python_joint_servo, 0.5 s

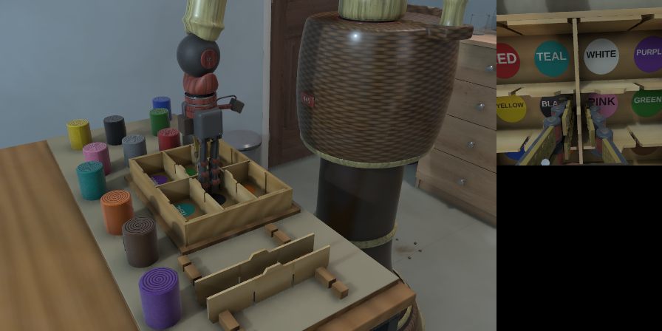R joints -12 32 52 82 0 14 4, 514 101 803, 0 0 -100, 14 -99 0, 17. Torso joints 367. Base. Camera 757 877 1257, -36 -81 -45, -91 41 0
arm.servo_j([-0.205, 0.553, 0.903, 1.430, -0.008, 0.248, 0.077])
arm.gripper.move(0.017)
torso.move(0.367)
base.move(0.000, 0.000, 0.000)

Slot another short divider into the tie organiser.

arm.servo_j([-0.205, 0.454, 0.884, 1.500, -0.007, 0.297, 0.076])
